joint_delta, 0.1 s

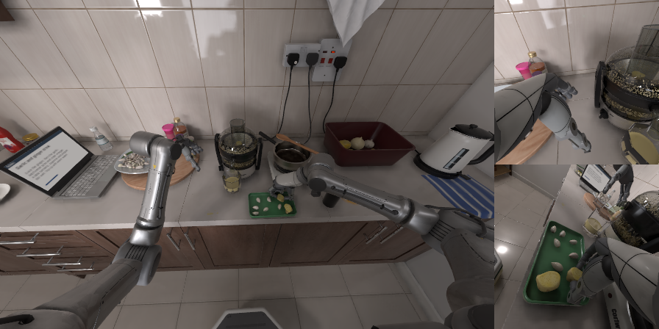R joints 34 54 -47 119 68 -58 -11, 551 -170 8, 0 0 -100, 35 94 0, 13, tips 16 30 122, 18 71 123, 7 47 74, -11 43 66. L joints 30 12 -3 111 24 -91 42, 685 176 133, 8 -50 -86, -99 -15 -1, 101, tips 9 7 134, 25 -110 136, 6 -110 136, -11 -110 132. Torso joints 796. Base. Head -3 43. Camera 138 -5 600, 73 -4 -68, -5 -100 0

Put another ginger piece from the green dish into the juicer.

R500501501500502501499487t500506499i501494498m500500497r500500498 L500500500500500500500499t500501500i500500500m500499500r500500500 B500500500
